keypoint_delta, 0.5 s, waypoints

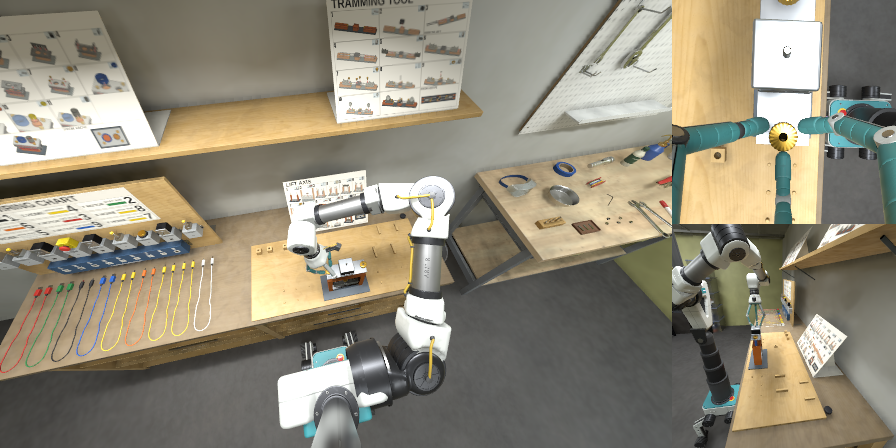R -30 844 322, 24 97 4, -27 11 -96, 31, tips 0 -23 199, 18 11 198, -19 10 199. Base. Camera 1076, 0 84 54, 100 0 0

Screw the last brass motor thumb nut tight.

R500500500442515483559485518t500499500i502501501m499501500 B500500500
